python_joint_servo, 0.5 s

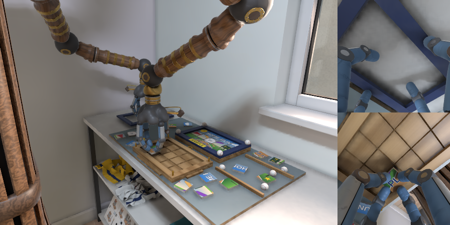R joints 11 72 -130 106 58 -60 -69, 414 49 61, 0 0 -100, -100 0 0, 27, tips 0 -22 179, 25 0 180, 0 24 179, -24 0 180. L joints 69 51 -96 75 53 -75 -78, 637 500 37, 0 0 -100, 1 100 0, 161, tips 0 89 178, 52 0 176, 0 -91 178, -53 0 177. Torso joints 535. Base. Camera -50 -713 488, 55 78 -31, 82 -58 0
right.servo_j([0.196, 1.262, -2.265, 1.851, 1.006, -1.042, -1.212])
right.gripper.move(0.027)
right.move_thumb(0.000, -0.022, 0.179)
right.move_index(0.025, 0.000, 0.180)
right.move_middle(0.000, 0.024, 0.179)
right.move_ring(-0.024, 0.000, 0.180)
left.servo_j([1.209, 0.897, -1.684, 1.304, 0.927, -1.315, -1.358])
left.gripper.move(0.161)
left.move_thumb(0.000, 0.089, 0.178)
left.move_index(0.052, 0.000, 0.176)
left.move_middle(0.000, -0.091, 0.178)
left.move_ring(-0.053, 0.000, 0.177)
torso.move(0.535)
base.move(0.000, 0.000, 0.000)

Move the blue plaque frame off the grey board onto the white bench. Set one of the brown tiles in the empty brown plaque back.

right.servo_j([0.179, 1.250, -2.277, 1.833, 0.990, -1.040, -1.223])
right.gripper.move(0.012)
right.move_thumb(0.000, -0.009, 0.171)
right.move_index(0.003, 0.000, 0.168)
right.move_middle(0.000, 0.003, 0.167)
right.move_ring(-0.003, 0.000, 0.168)
left.servo_j([1.202, 0.887, -1.685, 1.281, 0.921, -1.298, -1.366])
left.gripper.move(0.146)
left.move_thumb(0.000, 0.070, 0.179)
left.move_index(0.051, 0.000, 0.176)
left.move_middle(0.000, -0.058, 0.178)
left.move_ring(-0.052, 0.000, 0.176)
